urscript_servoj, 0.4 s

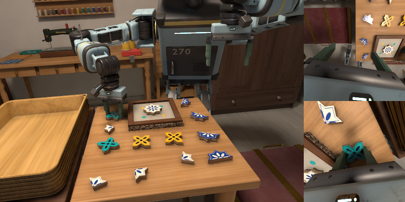R joints 115 58 -94 104 -96 82 -123, 504 -323 17, -1 -1 -100, -18 -98 1, 51. L joints 137 24 -86 89 -76 101 -113, 526 98 241, -1 1 -100, 0 -100 -1, 110. Torso joints 331. Base. Camera 1227 -52 432, -89 -14 -43, -13 99 -5
servoj([2.0014, 1.0176, -1.6350, 1.8153, -1.6798, 1.4315, -2.1480]) # right
rq_move(137) # right
servoj([2.3931, 0.4254, -1.4958, 1.5586, -1.3288, 1.7602, -1.9761]) # left
rq_move(0) # left
set_torso([0.331])
set_base([0.000, 0.000, 0.0000])

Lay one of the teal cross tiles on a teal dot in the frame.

servoj([2.0478, 1.0245, -1.6480, 1.8344, -1.6603, 1.4518, -2.1381]) # right
rq_move(166) # right
servoj([2.3931, 0.4260, -1.4958, 1.5594, -1.3287, 1.7601, -1.9757]) # left
